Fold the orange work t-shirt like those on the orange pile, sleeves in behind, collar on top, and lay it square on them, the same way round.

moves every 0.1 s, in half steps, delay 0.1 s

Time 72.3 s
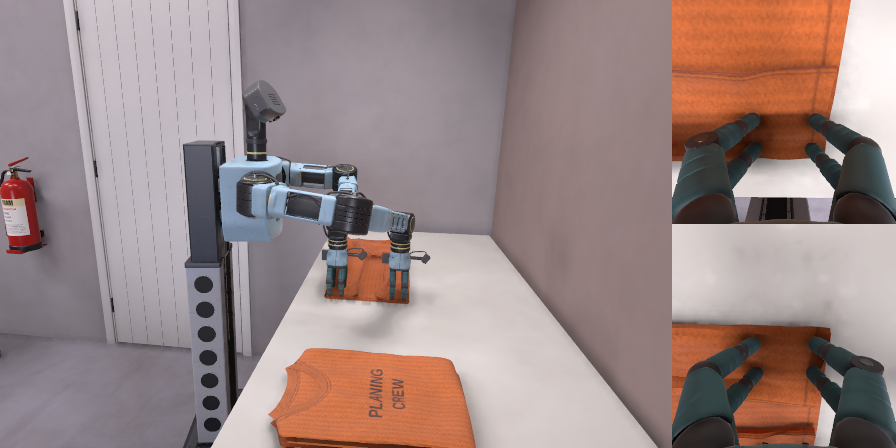C514 R552629560500600500487500401048t518468631i519533631m481533631r481468631e511555499 L504630566500600500487500401048t518532631i519468631m481468631r481532631e509553639

Rt500518496 Lt500482496i500526492m500526492r500474492
Rt500509497i500487495m500486495r500513495 Lt500490498i500512497m500512497r500488497
Rt500497501i500503502m500502501r500497502 Lt500497501i500501502m500503501r500497501
Rt500490503i500515505m500513504r500486505 Lt500500502i500498503m500501502r500500502
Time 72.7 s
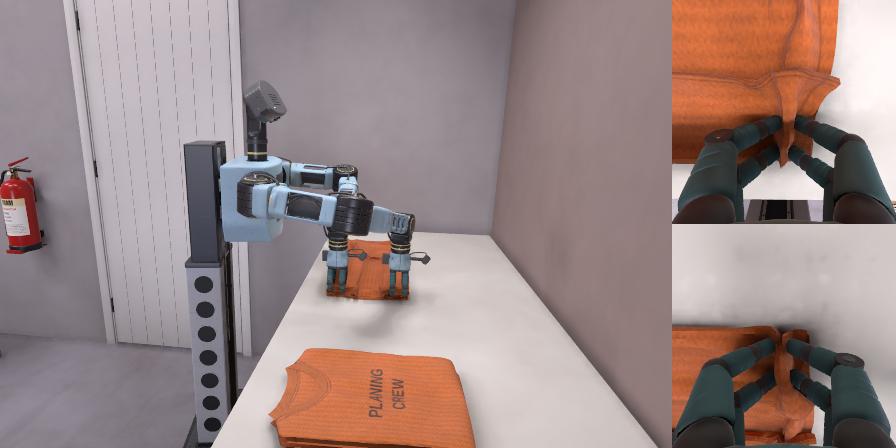C514 R552630560500600500487500401008t518485627i519509625m481511626r481490626e511555498 L504630566500600500487500401007t518514627i519491625m481489626r481510626e509554639

Rt500488504i500518506m500517505r500483505 Lt500501502i500498502m500499502r500501502
Rt500489503i500518504m500517504r500483504 Li500498502r500502502
R498504500500500500500t500491502i500515503m500514503r500485503 Li500498501m500499501
Rt500493502i500512502m500511502r500488502 Lt500501501i500497501m500498501r500502501
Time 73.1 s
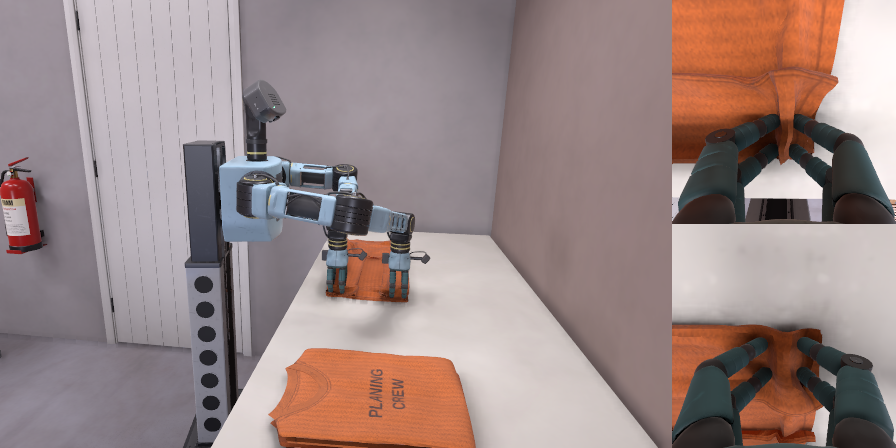C514 R551630560500600500487500401036t518473631i519525630m481525630r481475631e511555498 L504630566500600500487500401010t518514629i519488629m481487629r481512629e509553639

Rt500495501r500491501 Lt500502501i500497501r500502501
Rt500505499i500493499m500494499r500507499 Li500497501m500497501r500503501
Rt500517495i500475493m500476493r500526493 Lt500506502i500493502m500494502r500507502
Rt500527490i500460483m500461483r500540483 Lt500510502i500489502m500490502r500511502
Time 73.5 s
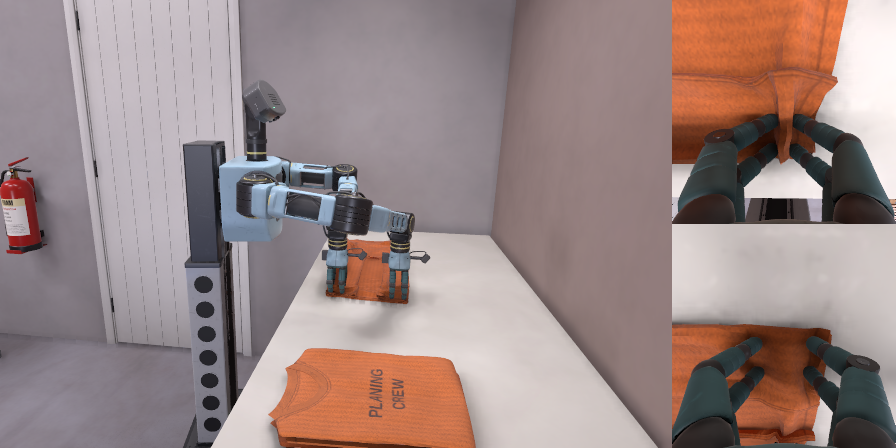C514 R551629560500600500487500401044t518470632i519530631m481529631r481470631e511555498 L504630566500600500487500401012t518515630i519487629m481486629r481513629e509553639

Rt500526489i500462480m500463480r500538480 Lt500510502i500489502m500489502r500512502
Rt500514496i500481492m500481492r500520491 Lt500509501i500490501m500489501r500511501
Rt500506499i500492498m500489497r500511496 Lt500508501i500491501m500491501r500509501
Rt500503501i500497500m500494499r500506499 Lm500492501r500508501
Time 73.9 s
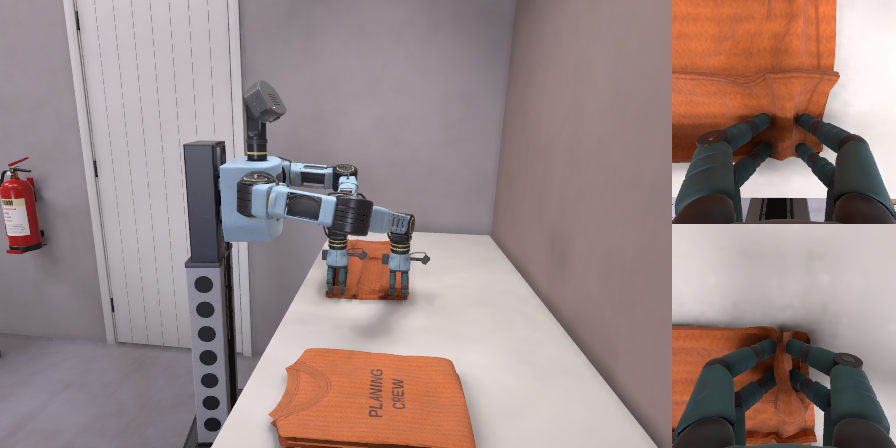C514 R551630560500600500487500401005t518487627i519509626m481510627r481490627e511555498 L504630566500600500487500401031t518524631i519477631m481477631r481523631e509553639

Rt500502501i500499501m500497500r500504500 Lt500505501i500494501
Rt500501501i500499501m500498500r500503500 Lt500496499i500506499m500505499r500494499
Rt500497501i500504502m500504501r500497501 Lt500485495i500522493m500522493r500478493
Rt500492502i500510503m500510503r500490502 Lt500475491i500536484m500535484r500464484
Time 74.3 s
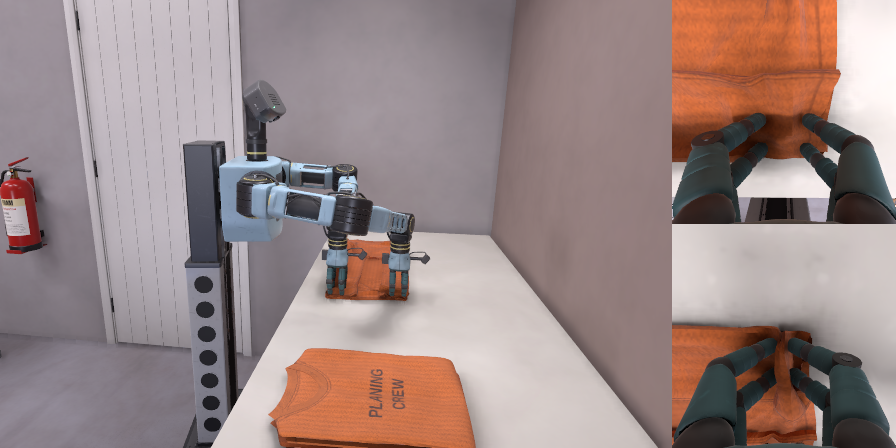C514 R551630560500600500487500401008t518486629i519511628m481511628r481489629e511555498 L504630566500600500487500401032t518524630i519476630m481476630r481523630e509553639

Rt500491502i500512503m500511503r500488503 Lt500476490i500534482m500534482r500466482
Rt500492501i500512502m500511502r500488502 Lt500488496i500517492m500519491r500481491
R498504502t500493501i500511502m500510502r500490502 Lt500494500i500509498m500511497r500489497
Ri500509501m500509501r500491501 Lt500498501i500504500m500506499r500494499
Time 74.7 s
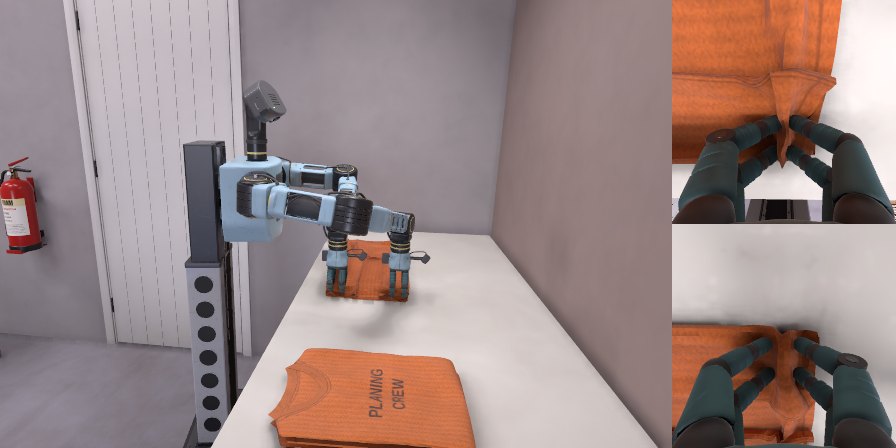C514 R551630560500600500487500401024t518479631i519519630m481519630r481481630e511555498 L504630566500600500487500401003t518511627i519492626m481490626r481509626e509554639

Rt501496501i500507501m500507501 Lt500499501i500502501m500503500r500497500
Rt500504499i500494499m500494499r500506499 Lt500500501i500501500m500502500r500498500
Rt500516495i500475491m500475491r500525491 Lt500503501i500496501m500497501r500503501
Rt500526489i500461480m500461480r500538480 Lt500507502i500491503m500492503r500509503
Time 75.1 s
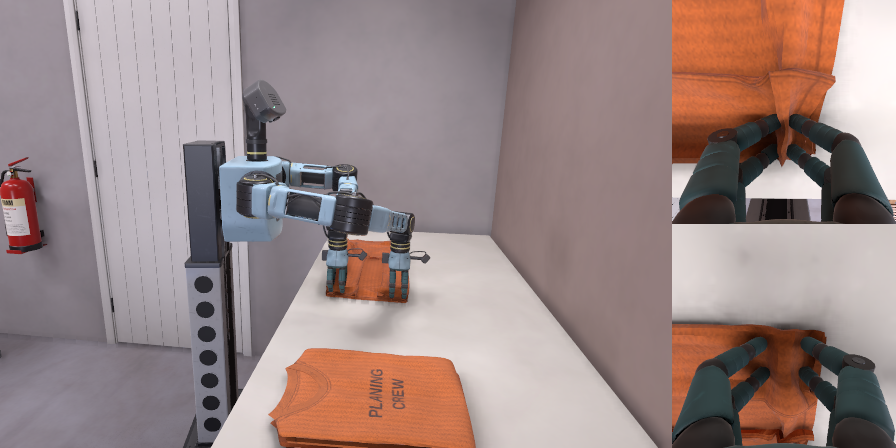C514 R551629560500600500487500401032t519476631i519524631m481524631r481477631e511555498 L504630566500600500487500401005t518512629i519491628m481489628r481510628e509553639

Rt500525488i500463478m500464478r500536478 Lt500508502i500490503m500491503r500510503
Rt500515494i500479489m500476487r500525487 Lt500508502i500490503m500491503r500510503
Rt500509498i500487495m500484494r500517493 Lt500507502i500491502m500491502r500509502
Rt500504500i500494499m500491498r500510497 Lt500506502i500492502m500492502r500508502
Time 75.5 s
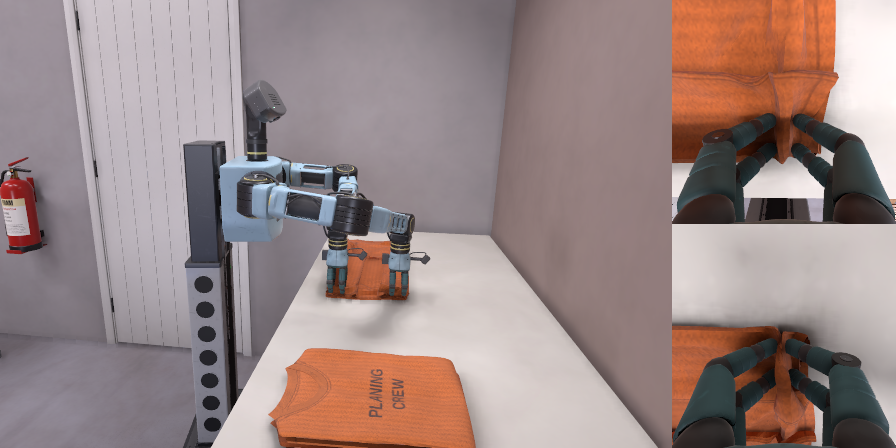C514 R551630560500600500487500401004t518488627i519507626m481509627r481490627e511555498 L504630566500600500487500401018t518518630i519483630m481483630r481517630e509553639

Rt500503500i500497500m500495499r500506498 Lt500505501i500493501m500493501
Rt500502500i500498500m500496499r500505499 Lt500497499i500505499m500505499r500495499
Rt500499501i500502501m500501500r500501500 Lt500488496i500519493m500519493r500481493
Rt500496502i500507503m500506502r500495502 Lt500480492i500531486m500531486r500469485
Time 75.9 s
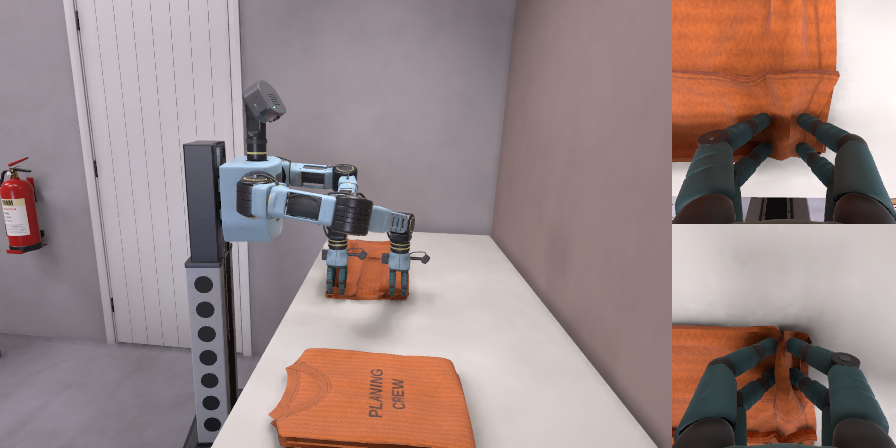C514 R551630560500600500487500401006t518487629i519509628m481510629r481489629e511555498 L504630566500600500487500401022t518519630i519481630m481481631r481519631e509553639

Rt500495502i500508503m500507502r500493502 Lt500479490i500531482m500531482r500468482
Ri500508502m500507502r500492502 Lt500487495i500518491m500520490r500479490
Rt500503501i500498502m500499502r500502502 Lt500481491i500527483m500529482r500471482
Ri500498501m500498501r500502501 Lt500479489i500530480m500532478r500468478
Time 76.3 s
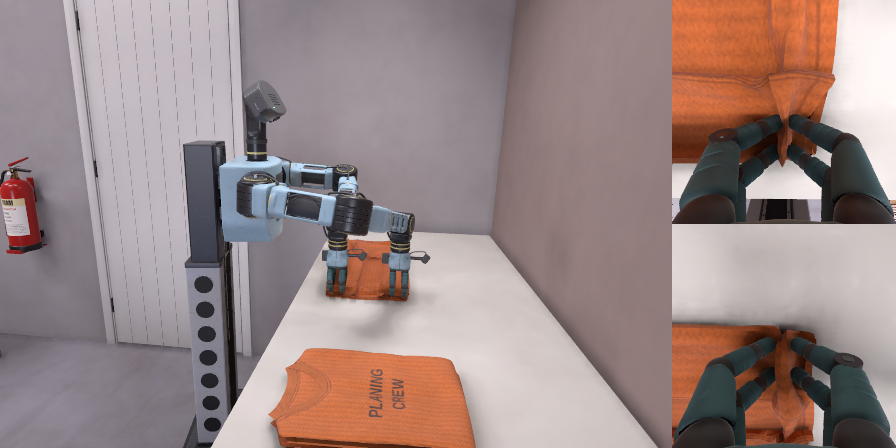C514 R551630560500600500487500401015t518484630i519515630m481515630r481485630e511555498 L504630566500600500487500401003t519511628i519492627m481491628r481509628e509553639

Ri500497501m500497501r500504501 Lt500478488i500531478m500534476r500467476
Rt500505500i500495500m500496500r500505500 Lr500466476
Rt500506500m500496500r500505500
Rt500506500i500495500m500495500r500506500
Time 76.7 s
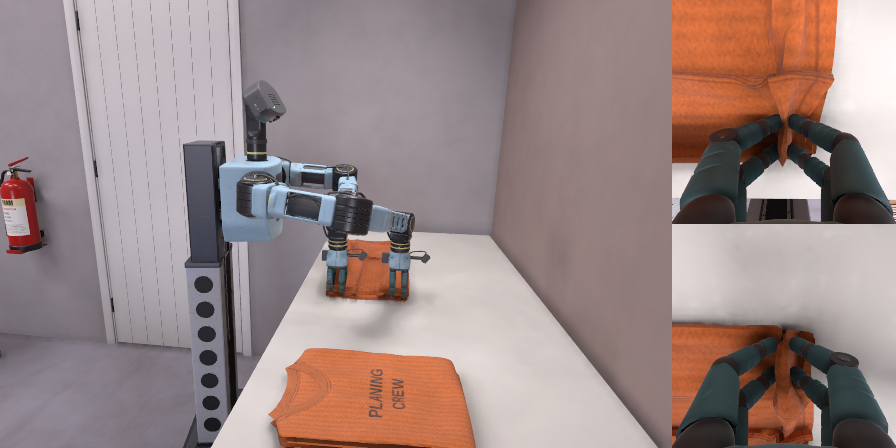C514 R551629560500600500487500401008t518488632i519512631m481512631r481489631e511554498 L504630566500600500487500401002t519510628i519492627m481491628r481509628e509553639

Rt500501499i500499500m500495500r500506500
Rm500494500r500507499
Rt500509497i500489496m500490496r500511495
Rt500520491i500473485m500474485r500527484
Rt500529483i500461472m500462471r500539470
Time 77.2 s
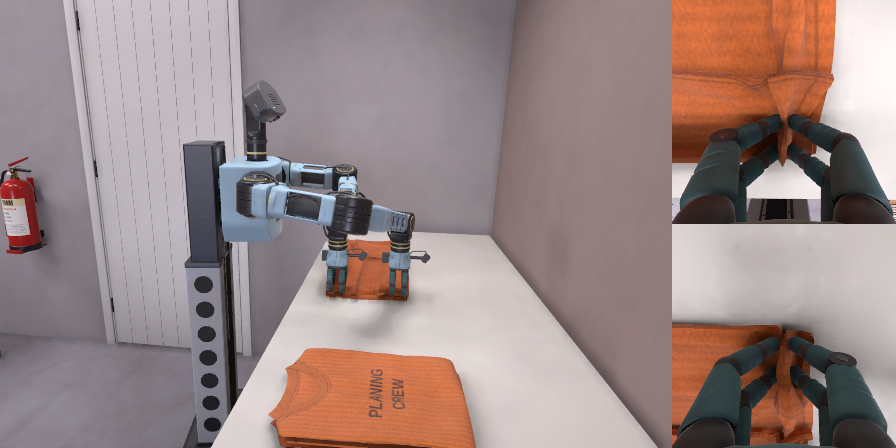C514 R551629560500600500487500401004t518490631i519511631m481511632r481490632e511554498 L504630566500600500487500401002t519510628i519492627m481491628r481509628e509553639

Rt500529481i500459468m500459468r500541466
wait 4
R498502498 L500498502
R498494498 L500490502
R498486498 L500482502
R498478498 L498476500i500532477
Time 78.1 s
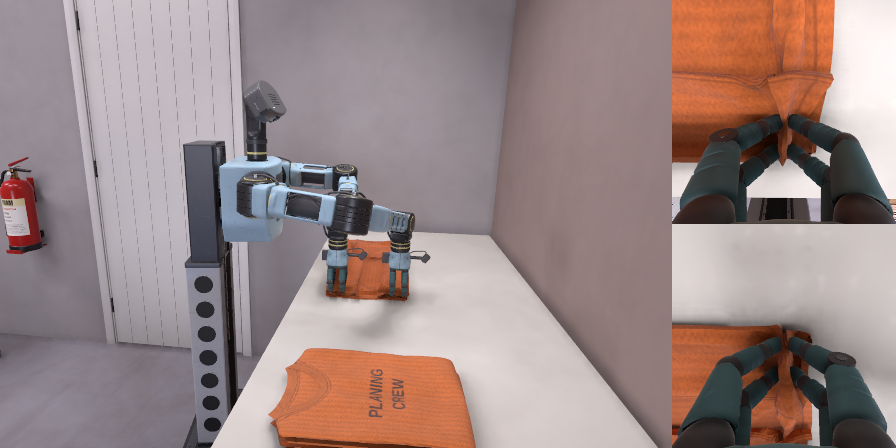C514 R552629560500600500487500401002t518492631i519510631m481510631r481491632e511554498 L504629566500600500487500401002t519510628i519492627m481491628r481509628e509553639

R498472498 L496470499t500478487
R496466499500502500500 L496466499500502500500
R496464499 L496464499r500466475
R496460497 L498462500
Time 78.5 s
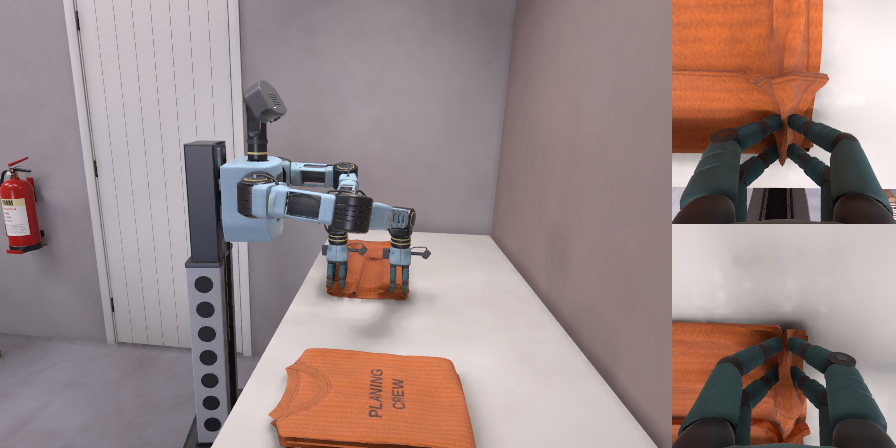C514 R551624559500600500487500401002t518492631i519510631m481510631r481491632e510552497 L504624566500600500487500401002t519510628i519493627m481491628r481509628e510551640

R498458498 L498460500500502500500
R498456498 L498456500
R498454498498502500500e498474498 L498456502500502500500e500488502
R498452498 L498452502498502500500e499472506
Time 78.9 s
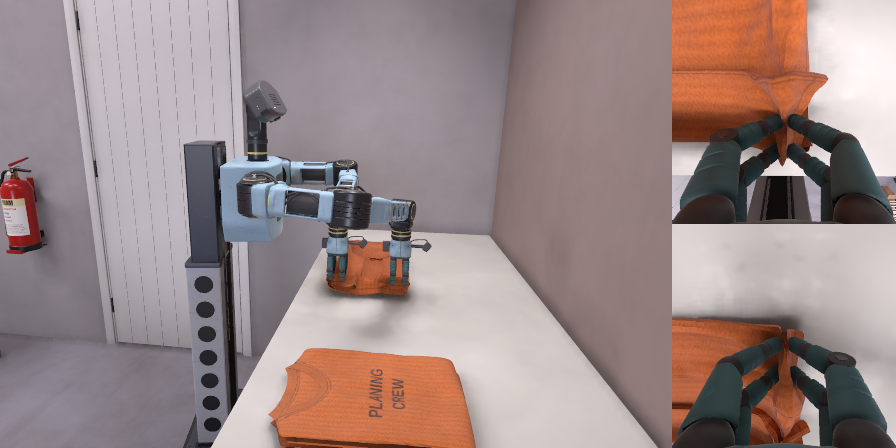C514 R551619559500600500486500401002t518492631i519510631m481510631r481491632e510550496 L504619565500600500486500401002t519510628i519493627m481491628r481509628e510549640

R496450497496504499500 L498452502496504499500e499472508
R497450495 L500450502e498472510
R497450495496504501500 L498450502496504501500
R499450496496504501500 L498450502496504501500
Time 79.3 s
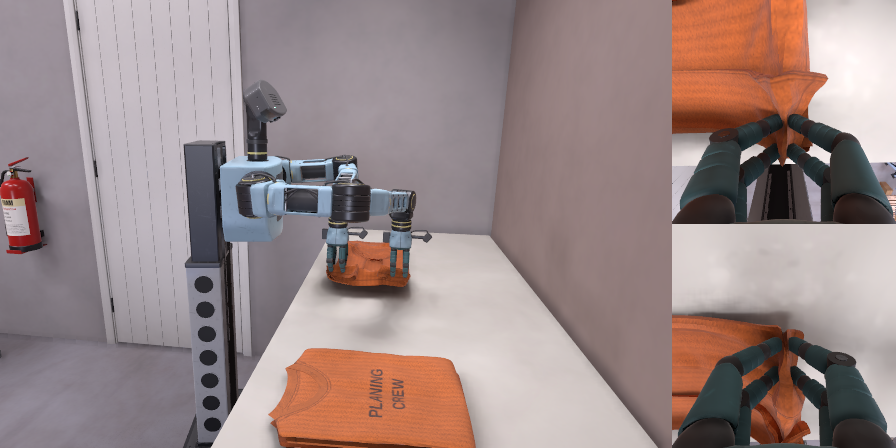C514 R551612558500600499485499401002t518492631i519510631m481510631r481491632e510546496 L504612565500600499484499401002t519510628i519493627m481491628r481509628e509544641

R499450496496504501500 L498450502496504501500
R496450497494504501500 L497452504496504501500
R497450495 L497452504496504501500
R497452495494504501500 L497454504496504501500
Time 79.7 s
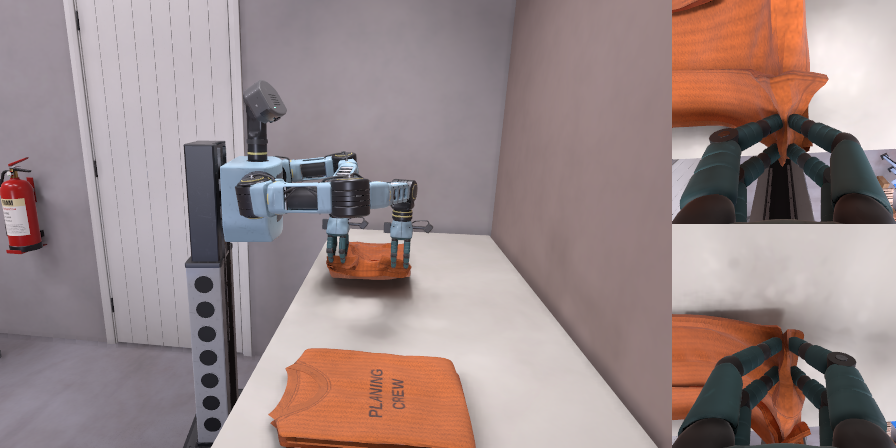C514 R551604557500600496483496402002t518492631i519510631m481510631r481491632e509543495 L504604566499600496482496402002t519510628i519493627m481491628r481509628e509542643

R499454496 L498454502496504499500
R499456496496504499500 L498456502496504499500
R499458496496502499500 L498458502496502499500
R496458497496502499500 L498460502496502501500
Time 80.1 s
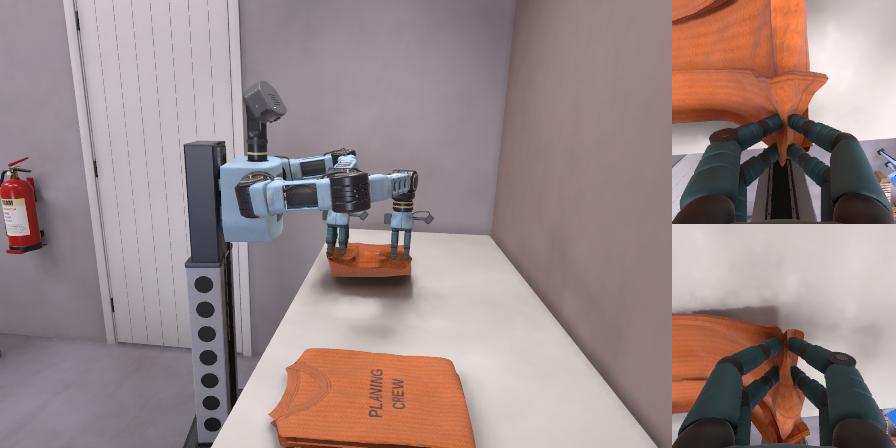C514 R551596556500600494481494402002t518492630i519510631m481510631r481491632e509540496 L504596566499600494480494402002t519510628i519493627m481491628r481509628e509538645

R496462497496502501500 L498462502496502501500
R496464497496504501500 L497466504
R498470498 L497470504498502500500
R498474498 L497474504498502500500
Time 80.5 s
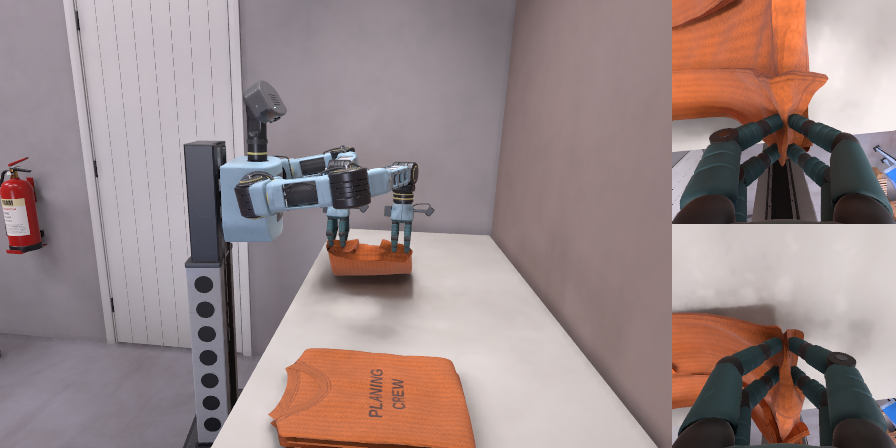C514 R551591556499600492480492402002t518492630i519510631m481510631r481491631e509538496 L504592566499600492480492402002t519511628i519493627m481491628r481510628e508537646

R498482498 L498482502
L498488502498502500500
R498494500
L498498502
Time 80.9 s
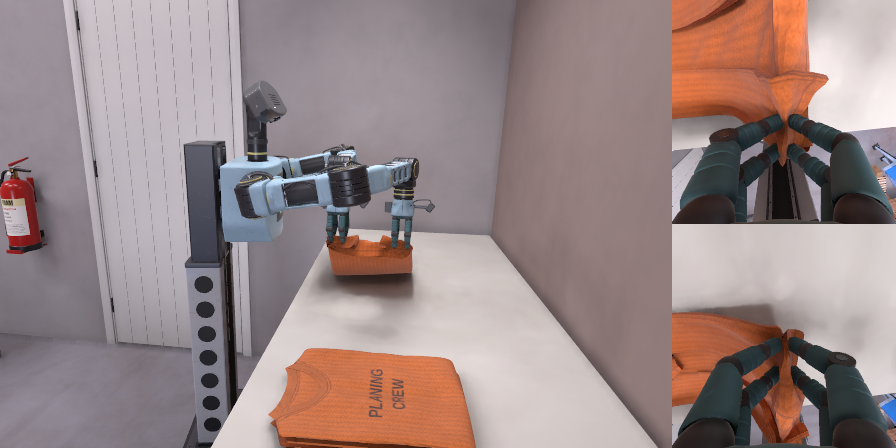C514 R551589555499600492479492403002t518492630i519510631m481510631r481491631e509537496 L504589566499600491479491403002t519511628i519493627m481491628r481510628e508536647

hold
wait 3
B501502501
B503510505
B507523511
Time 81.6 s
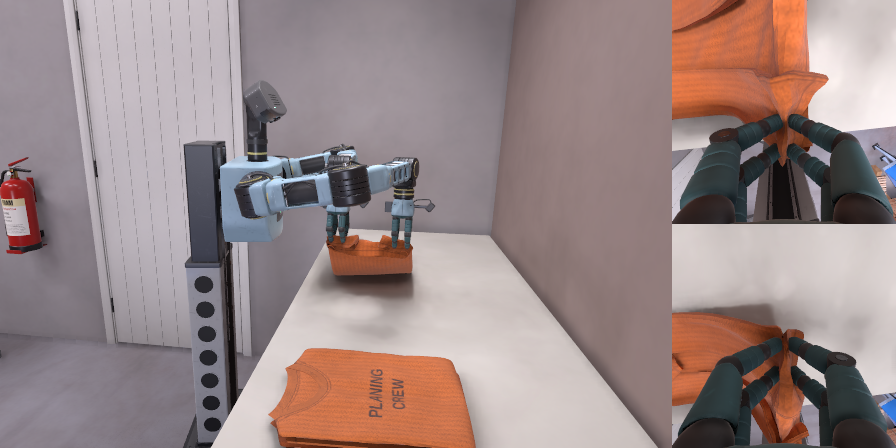C514 R551589555499600492479492403002t518492630i519510631m481510631r481491631e509537497 L504589566499600491479491403002t519511628i519493627m481491628r481510628e508536647

R499498508498500500500 B511536517
R500498514 B514547522
B516556526
B518562529
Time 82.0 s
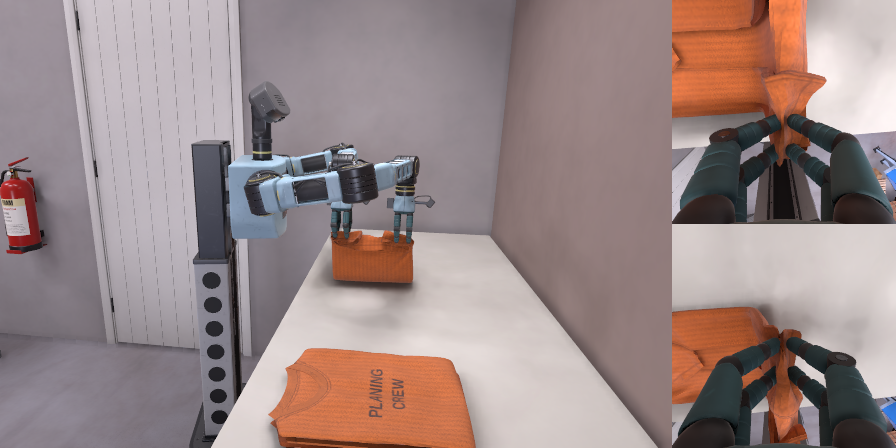C514 R555589574499600492483492402002t518492630i519510631m481510631r481491631e516537514 L508589582499600491483491402002t519511628i519493627m481491628r481510628e508536664

B519564531
B519563531
B518560529
B516555526
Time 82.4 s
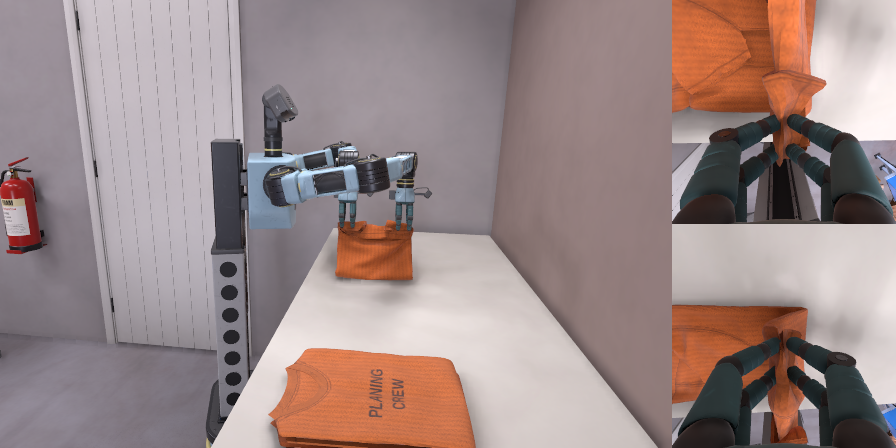C514 R561589611500600491492491401002t519492630i519510631m481510631r481491631e527537548 L513589616500600491491491401002t519511628i519493627m481491628r481510628e507536696

B513546522
B510535517
B507522511
B503510505
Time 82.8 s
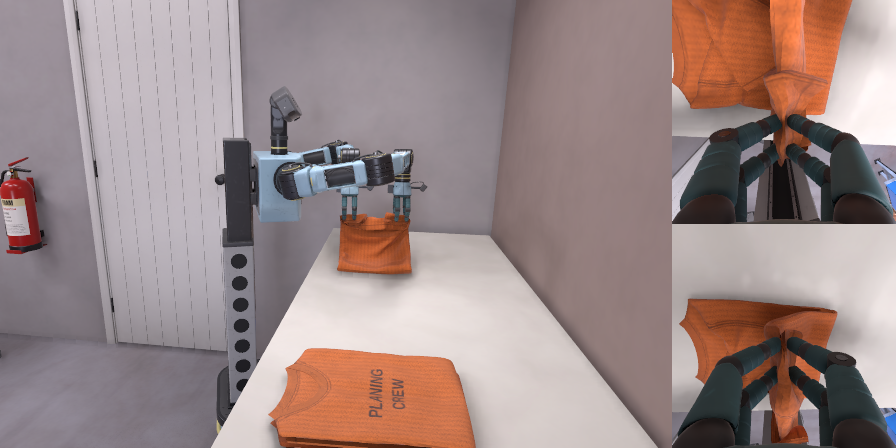C514 R563589641501600491498491400002t519492630i519510631m481510631r481491631e533536574 L515589642501600491498491400002t519511628i519493627m481491628r481510629e504536721

hold
hold
hold
hold
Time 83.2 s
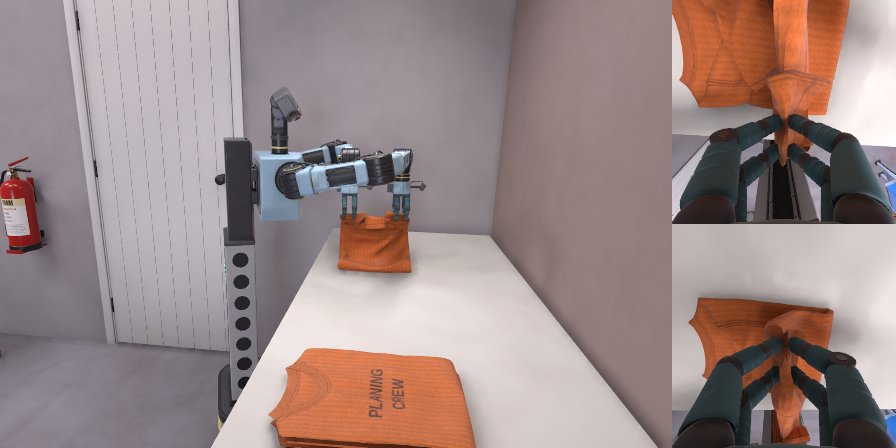C514 R564589643501600491499491400002t519492630i519510631m481510631r481491631e534537577 L515589644501600491498491400002t519511628i519493627m481491628r481510629e503536724

hold
hold
hold
hold
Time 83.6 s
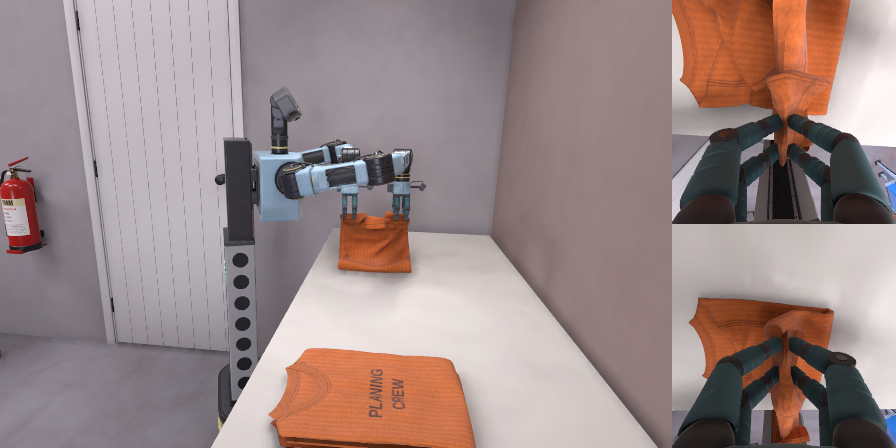C514 R564589643501600491499491400002t519492630i519510631m481510631r481491631e534537577 L515589644501600491499491400002t519511628i519493627m481491628r481510629e503536724

hold
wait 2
R499502506498500500500 L499502508498500500500
R500506512496500499500 L500506514496500499500
R501510520494502501500 L500510522494502501500
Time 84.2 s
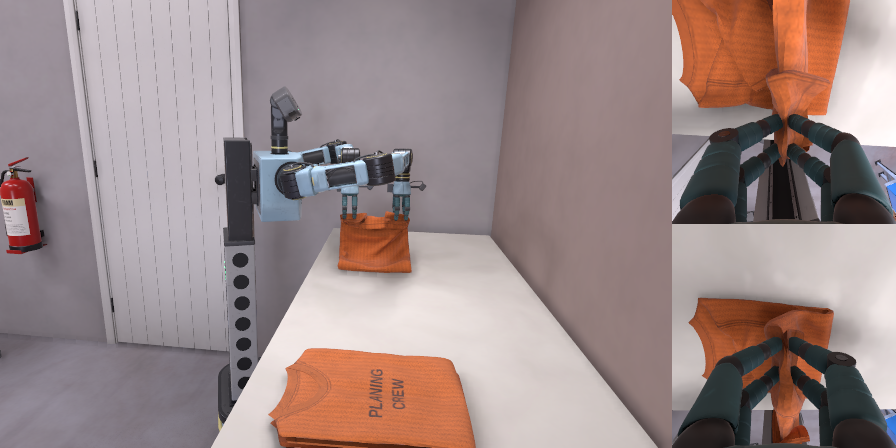C514 R564589643501600491499491400002t519492630i519510631m481510631r481491631e534537578 L515589644501600491498491400002t519511628i519493627m481491628r481510629e503536725

R502514527494502501500 L501514529494502501500
R501516529492502501500 L503516533491502503500
R503518531492502501500 L502520535491502503500
R503522531490502500500 L504522535489502502500
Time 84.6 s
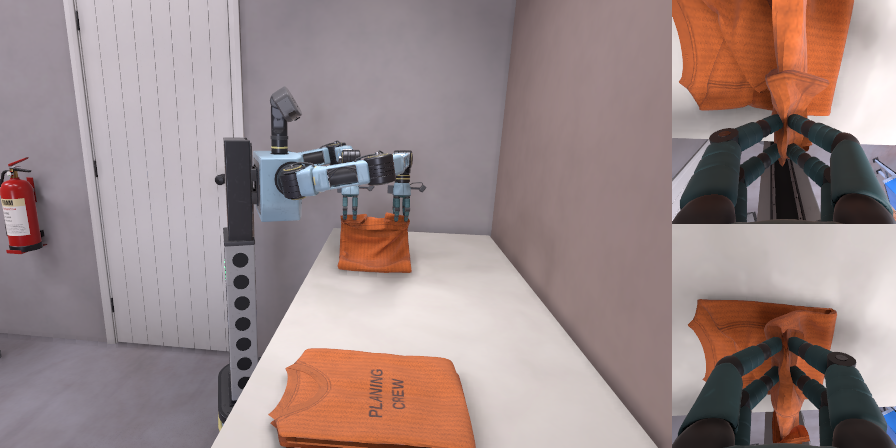C514 R564591646500599488498488401002t519492630i519510631m481511631r481492631e535537582 L516591648500599488498488401002t519511628i519493627m481491628r481510629e502538729

R503524533489502502500r500540467 L504524537489502502500
R504526535489502502500 L506526539489502502500
R504528535490502500500 L505528541488502502500
R504530537490502500500 L505530541488502502500
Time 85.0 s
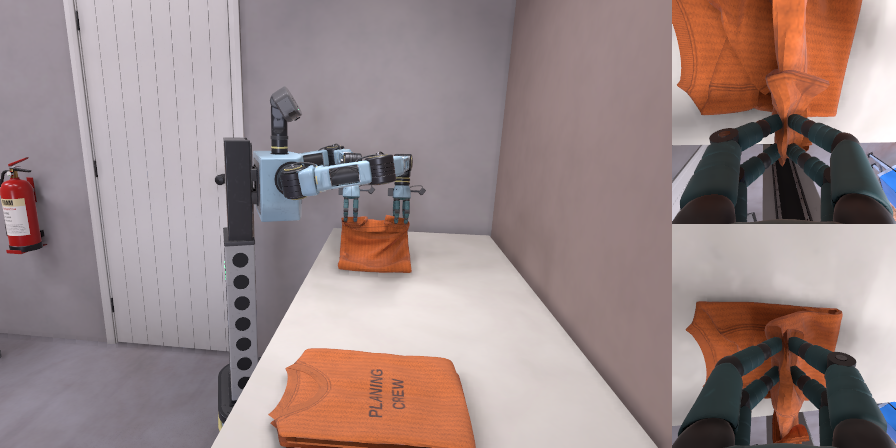C514 R565594651498598482497482402002t519492630i519510631m481511631r481492631e536538590 L517594653499598483497483402002t519511628i519493627m481492628r481510629e500542737

R504532535488502500500 L503532541488502502500
R504534535488502502500 L504534539488502502500t500477487
R505534533488502502500 L504536537488502502500
R503536533488502500500 L504536537488502500500
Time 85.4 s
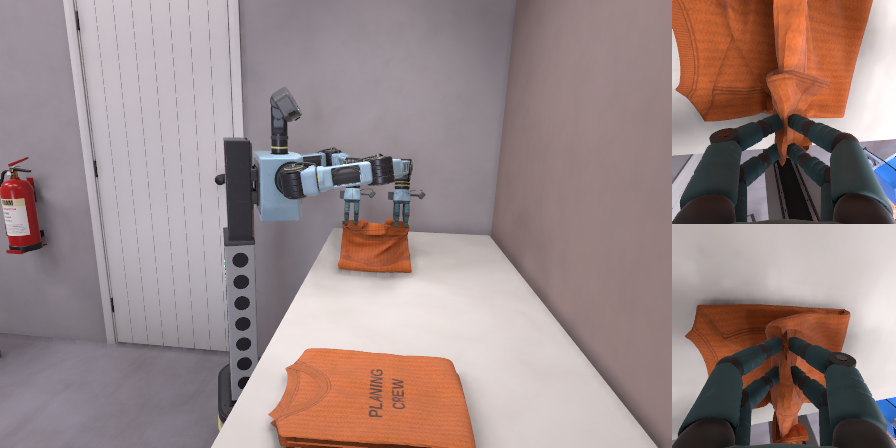C514 R566600657497597475496475403002t519492630i519510631m481511632r481492631e536541602 L518600660497597475496475403002t519511628i519493627m481492628r481510629e495548747

R503538531488502500500 L504538535488502500500
R503538531490502498500 L504538535490502500500
R501540529490502500500 L503540533490502500500
R501538529490502498500 L503540531490502500500
